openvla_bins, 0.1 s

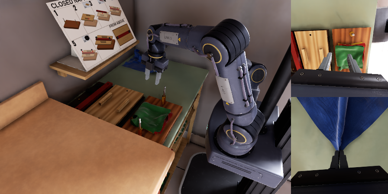R 64 -185 1292, -8 73 68, 83 -33 44, 2. L 31 -82 897, -8 73 68, 81 44 -38, 45. Base. Camera 680, 1 -79 -61

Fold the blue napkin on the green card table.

133 133 121 126 127 128 0 128 128 128 128 128 128 104 128 128 128
